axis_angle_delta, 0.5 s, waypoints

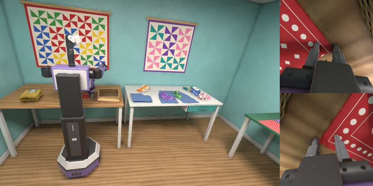R 519 -115 14, -3 4 -100, -70 71 5, 39. L 371 -120 15, 1 1 -100, -71 -71 -1, 34. Base. Camera -1437 -383 881, 89 -22 -39, -20 -98 9

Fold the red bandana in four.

right position: -0.2 0.1 -0.4; rotation: 0.43 0.90 -0.04 0.8; gripper: 3.0
left position: 0.2 0.2 -0.5; rotation: -0.10 -0.99 0.02 0.1; gripper: 2.4
base: 0.0 0.0 0.0
